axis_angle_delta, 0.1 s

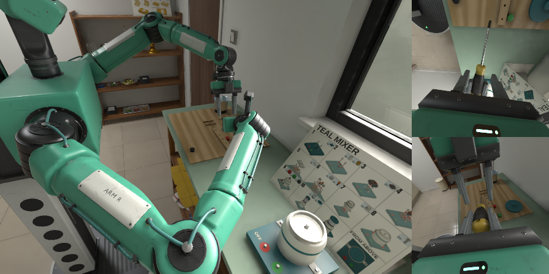R 610 -133 257, 14 90 -42, 99 -16 0, 33. L 617 -85 269, -5 -36 -93, 99 -15 1, 50. Base. Camera 275 -729 647, 30 76 -57, 94 -35 3

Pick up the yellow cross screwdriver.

right position: 0.0 0.0 0.0; rotation: 0.04 -1.00 0.05 0.1; gripper: 0.0
left position: 0.1 1.1 2.7; rotation: 0.64 0.73 -0.24 0.1
base: 0.0 0.0 0.0
